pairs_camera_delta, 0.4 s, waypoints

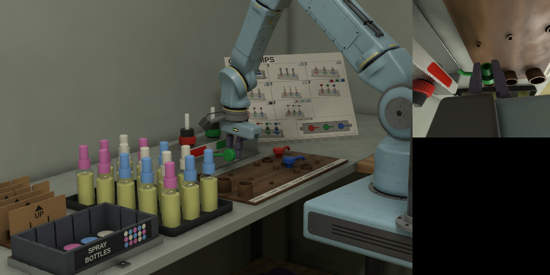R 65 38 1794, -8 96 28, 75 24 -61, 17. Base. Camera 1298, -2 -97 -22

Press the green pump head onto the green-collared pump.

position x=-15 y=-59 z=+39 rotation rx=-17.2 ry=-14.8 rz=+18.4 grip=-8 | base forward=+0 left=+0 turn_left=+0.0
